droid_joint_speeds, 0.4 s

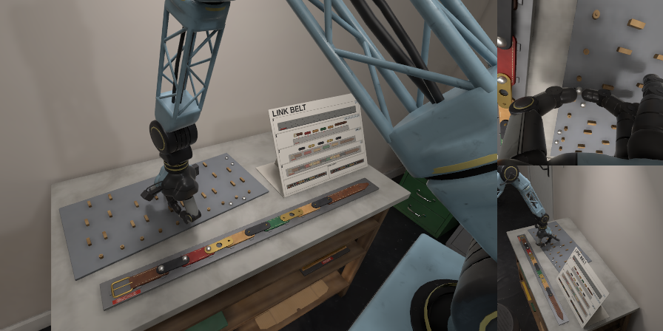R joints -5 46 -1 111 1 20 -1, 682 47 40, 6 0 -100, 100 8 6, 6, tips 0 -17 158, 30 114 166, 0 13 160, -30 112 167. Torso joints 551. Camera 161 298 633, 57 -57 -59, -67 -74 6

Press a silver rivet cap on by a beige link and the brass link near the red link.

[0.00, -0.01, 0.00, 0.00, 0.00, 0.00, 0.00, 1.00, 0.000, 0.000, 0.000, 0.000, -0.018, 0.010, 0.000, -0.003, -0.001, 0.000, -0.001, 0.002, 0.000]
